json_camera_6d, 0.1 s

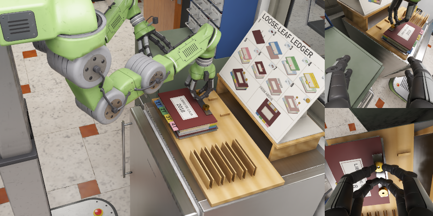R 139 -53 1500, -6 75 66, 97 -11 21, 10, tips 17 -12 144, 18 14 144, -18 5 145, -18 -4 145. L -17 -222 1633, 52 84 12, -53 43 -73, 126, tips 18 74 147, 18 -74 147, -18 -74 147, -18 74 147. Base. Camera 1015, 5 -76 -65
{"right": {"position": [0.139, -0.053, 1.500], "rotation": [-0.229, -0.655, 0.720, 0.972, -0.110, 0.209], "gripper": 0.010, "thumb": [0.017, -0.012, 0.144], "index": [0.018, 0.014, 0.144], "middle": [-0.018, 0.005, 0.145], "ring": [-0.018, -0.004, 0.145]}, "left": {"position": [-0.017, -0.222, 1.633], "rotation": [0.666, -0.320, -0.674, -0.532, 0.429, -0.730], "gripper": 0.126, "thumb": [0.018, 0.074, 0.147], "index": [0.018, -0.074, 0.147], "middle": [-0.018, -0.074, 0.147], "ring": [-0.018, 0.074, 0.147]}, "base": [0.000, 0.000, 0.000]}

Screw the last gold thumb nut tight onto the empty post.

{"right": {"position": [0.133, -0.039, 1.509], "rotation": [0.055, -0.647, 0.760, 0.997, 0.077, -0.006], "gripper": 0.000, "thumb": [0.018, 0.009, 0.134], "index": [0.018, -0.016, 0.128], "middle": [-0.018, -0.025, 0.125], "ring": [-0.018, 0.027, 0.124]}, "left": {"position": [-0.015, -0.222, 1.635], "rotation": [0.667, -0.319, -0.673, -0.532, 0.428, -0.730], "gripper": 0.126, "thumb": [0.018, 0.074, 0.147], "index": [0.018, -0.074, 0.147], "middle": [-0.018, -0.074, 0.147], "ring": [-0.018, 0.074, 0.147]}, "base": [0.000, 0.000, 0.000]}
